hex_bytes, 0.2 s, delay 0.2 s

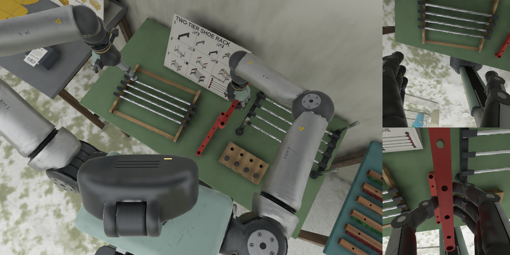R 188 1026 428, 9 99 -6, 85 -11 -52, 16, tips 0 -19 145, 23 15 147, 0 15 147, -23 15 147. L -285 817 462, -1 100 0, 93 0 -36, 126, tips 0 76 145, 23 -74 147, 0 -74 147, -23 -74 147. Base. Camera 1260, -1 96 29, 100 1 0

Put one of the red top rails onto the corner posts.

994943787800800800FCE800800800800800800800800800800800800800800800800800800000800800800800800800800800800800800800800800800
